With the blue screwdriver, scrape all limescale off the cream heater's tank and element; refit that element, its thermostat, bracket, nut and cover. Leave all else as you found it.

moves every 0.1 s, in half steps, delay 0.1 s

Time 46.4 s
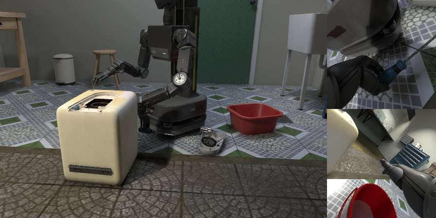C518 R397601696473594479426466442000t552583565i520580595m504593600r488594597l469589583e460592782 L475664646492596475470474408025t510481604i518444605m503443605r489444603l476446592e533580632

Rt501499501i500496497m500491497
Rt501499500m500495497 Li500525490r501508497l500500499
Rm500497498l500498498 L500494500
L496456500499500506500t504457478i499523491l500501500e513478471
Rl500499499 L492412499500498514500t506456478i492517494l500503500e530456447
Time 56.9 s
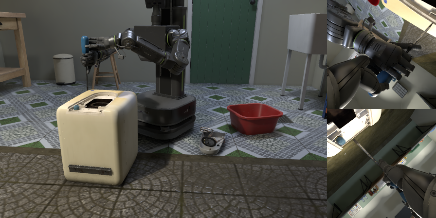C518 R403541558418505443557517419000t555580566i519543560m504549577r489550579l474554574e405544672 L414524562418499443556478420025t511480604i516442606m502443605r489445602l476448592e523547597

Ri500500497m500497496r500497496
Ri500500497m500497496r500497497l501497498
Ri500500497m500497496r500497497
Ri500500497m500497496r501497497 Ll501500500
Ri500500497m500498496r501497497
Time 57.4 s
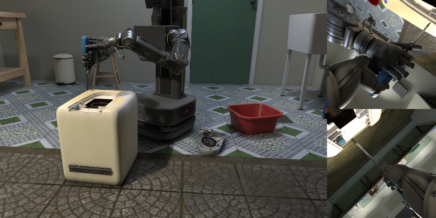C518 R403541558418505443557517419000t555581566i519543555m504545575r489546575l474552573e405544672 L414524562418499443556478420025t512480604i516441606m502443605r489445602l476448592e523547597

Ri500500497m500498496r501497497
R514500520m500498496r500497497 L510504515
R533510548i501501497m500498496r500498497 L529512544
R550520574i501501497m500498496r500498497l500498499 L547522568
R558530587m500498495r500498496 L555532581
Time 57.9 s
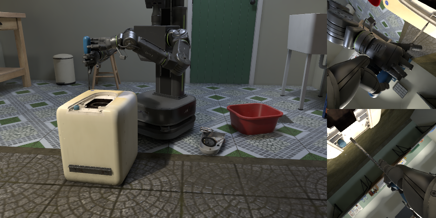C518 R406542561418505443557517420000t555581566i519542552m504543573r490543574l474552572e404545673 L417525565418499443556478420025t512479604i516441606m502443605r489445602l477448591e526548597

R553546579i500501497 L550550572
R540570557i500501497m500498495r500498496e495554540 L534574552
R524572535l500498499 L519576530
R514554520i500501497m500498495r500498496 L509556513
Ri500501497 L504530504
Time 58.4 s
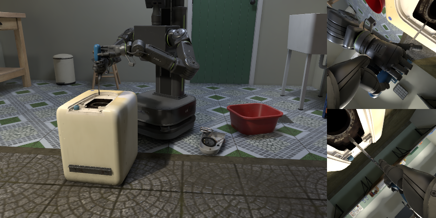C518 R413553573418505443557517420000t555581566i519541550m504542572r490542572l474551572e402555680 L424535576418499443556479420025t513479604i516441606m502443605r489445602l477448591e539555600

Rm500498495r500498496l500498499
Ri500501497
Ri500501497m500498495r500498496 L498502498
hold
Rr500498496l501498499 Lt501460479i501530488l500501500
Rm500498495
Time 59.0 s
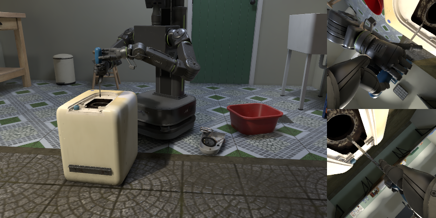C518 R414556573418505443557517419000t555581566i519540548m504540570r490540571l474549571e402557681 L425538577418499443556479420025t513479604i515441606m502443605r489446602l477448591e540557601

hold
Rr500498496l500498499
hold
R512500499 L507506491
R532510488r500498496 L527516479
R553522476m500498495l500498499 L548526467
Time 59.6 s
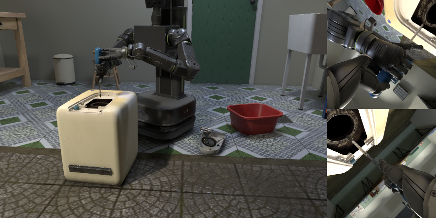C518 R414556573418506443557517419000t555581566i519539547m504539570r490539570l475548571e403557681 L425538577418499443556479420025t513479604i517441606m502443605r489446602l477449591e540557601

R566528467 L561534459
R564528471r500498496 L557532460
R546518481l500498499 L540522470
Lt499460479i499529488m502512496l500499500
hold
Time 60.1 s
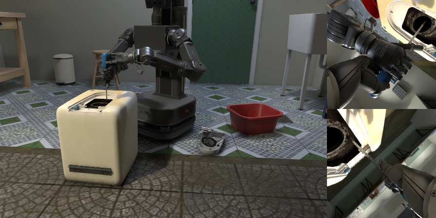C518 R424561567418505444556517419000t555581566i519539547m504538569r490537569l475547571e412559676 L435543571418499443555479419025t513479604i517441606m502443605r489446602l477449591e548558604

Rr500498496
Li497528489
hold
R503496506 L498504496
R503502506m500499495 L498506498i502531487l500501500
